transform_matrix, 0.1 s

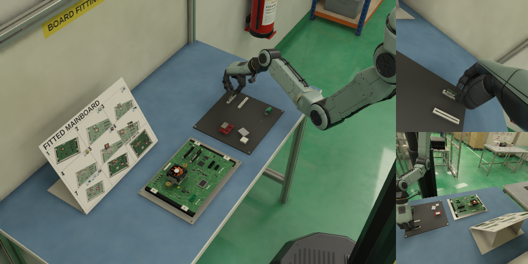R 549 -464 55, 7 -3 -100, 88 -46 8, 13, tips 19 40 148, 30 72 149, 8 72 150, -13 48 79. Camera 454 1085 1387, 11 -69 -72, -99 -16 1
matrix: 0.462 0.884 0.072 0.549 0.887 -0.461 -0.032 -0.464 0.004 0.079 -0.997 0.055; gripper: 0.013; thumb: 0.019 0.040 0.148; index: 0.030 0.072 0.149; middle: 0.008 0.072 0.150; ring: -0.013 0.048 0.079

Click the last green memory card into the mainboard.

matrix: 0.462 0.884 0.072 0.549 0.887 -0.461 -0.033 -0.464 0.004 0.079 -0.997 0.047; middle: 0.008 0.071 0.150; ring: -0.013 0.048 0.080
